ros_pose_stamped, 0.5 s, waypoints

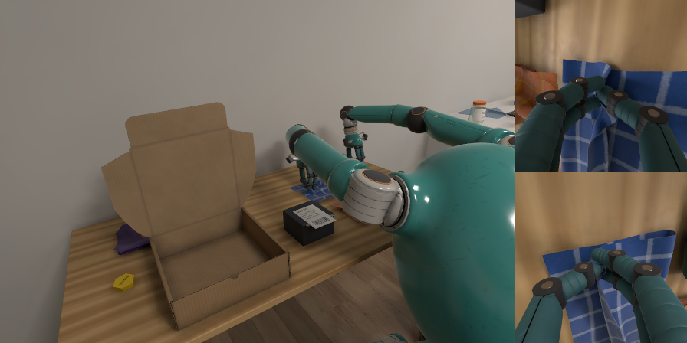R 640 -118 834, -25 -5 -97, -95 -18 25, 0, tips 0 -4 145, 12 -2 145, -12 3 147. L 555 155 830, -60 10 -79, 79 20 -57, 0, tips 0 4 145, 12 -4 147, -12 -6 145. Base. Camera -398 628 1362, 89 -25 -39, -30 -95 -9
right_pose: {position: {x: 0.6395, y: -0.1180, z: 0.8340}, orientation: {x: 0.764, y: -0.633, z: -0.082, w: 0.099}}
right_gripper: {position: 0.0000}
right_thumb: {thumb_x: 0.0000, thumb_y: -0.0041, thumb_z: 0.1445}
right_index: {index_x: 0.0115, index_y: -0.0020, index_z: 0.1453}
right_middle: {middle_x: -0.0115, middle_y: 0.0030, middle_z: 0.1473}
left_pose: {position: {x: 0.5549, y: 0.1548, z: 0.8303}, orientation: {x: -0.609, y: -0.725, z: 0.163, w: 0.276}}
left_gripper: {position: 0.0000}
left_thumb: {thumb_x: 0.0000, thumb_y: 0.0044, thumb_z: 0.1455}
left_index: {index_x: 0.0115, index_y: -0.0044, index_z: 0.1473}
left_middle: {middle_x: -0.0115, middle_y: -0.0058, middle_z: 0.1451}
base: {forward: 0.0000, left: 0.0000, turn_left: 0.000}

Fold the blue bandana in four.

right_pose: {position: {x: 0.6484, y: -0.1167, z: 0.8320}, orientation: {x: 0.765, y: -0.635, z: -0.072, w: 0.082}}
right_thumb: {thumb_x: 0.0000, thumb_y: 0.0220, thumb_z: 0.1273}
right_index: {index_x: 0.0115, index_y: -0.0201, index_z: 0.1343}
right_middle: {middle_x: -0.0115, middle_y: -0.0197, middle_z: 0.1343}
left_pose: {position: {x: 0.5662, y: 0.1575, z: 0.8283}, orientation: {x: -0.611, y: -0.729, z: 0.154, w: 0.266}}
left_thumb: {thumb_x: 0.0000, thumb_y: -0.0234, thumb_z: 0.1271}
left_index: {index_x: 0.0115, index_y: 0.0196, index_z: 0.1343}
left_middle: {middle_x: -0.0115, middle_y: 0.0129, middle_z: 0.1353}
